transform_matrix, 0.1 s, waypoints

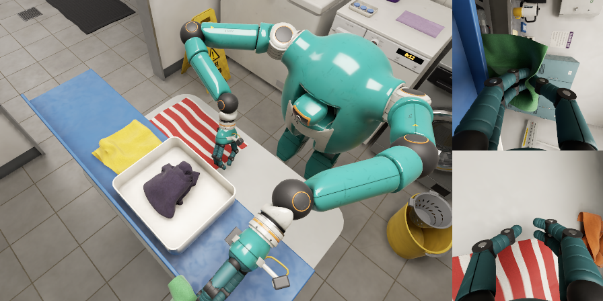R 438 -131 886, 38 35 -86, 93 -14 35, 18, tips 0 -18 145, 12 17 146, -12 17 147. L 836 189 1288, 97 1 -24, 24 1 97, 0, tips 0 9 145, 12 -4 146, -12 -4 147. Base. Camera 846 239 1809, -41 -37 -83, -70 72 2
right matrix: 0.001 0.926 0.377 0.438 0.927 -0.142 0.347 -0.131 0.375 0.349 -0.859 0.886; gripper: 0.018; thumb: 0.000 -0.018 0.145; index: 0.012 0.017 0.146; middle: -0.012 0.017 0.147
left matrix: -0.009 0.239 0.971 0.836 1.000 0.006 0.008 0.189 -0.004 0.971 -0.239 1.288; gripper: 0.000; thumb: 0.000 0.009 0.145; index: 0.012 -0.004 0.146; middle: -0.012 -0.004 0.147
base: 0.000 0.000 0.000

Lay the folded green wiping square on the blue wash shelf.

right matrix: -0.002 0.923 0.385 0.438 0.928 -0.141 0.345 -0.131 0.373 0.358 -0.856 0.885; index: 0.012 0.018 0.146
left matrix: -0.010 0.311 0.950 0.807 1.000 0.010 0.007 0.189 -0.007 0.950 -0.311 1.263; thumb: 0.000 -0.021 0.125; index: 0.012 0.020 0.132; middle: -0.012 0.021 0.132
